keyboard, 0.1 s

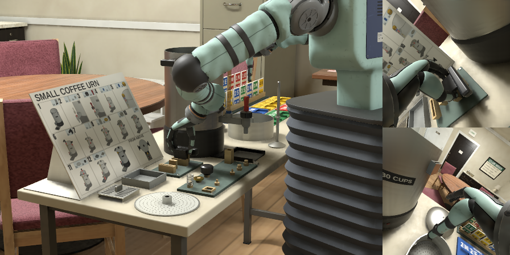R 158 318 2052, -34 93 -12, -86 -25 44, 81, tips 13 -10 103, 18 89 104, 3 90 105. L -28 497 1734, 0 100 0, 88 0 -48, 35, tips 12 -14 104, 20 -62 105, 6 -62 105. Base. Camera 548, 0 24 97, 100 0 0

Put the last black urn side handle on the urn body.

L> r7 x15
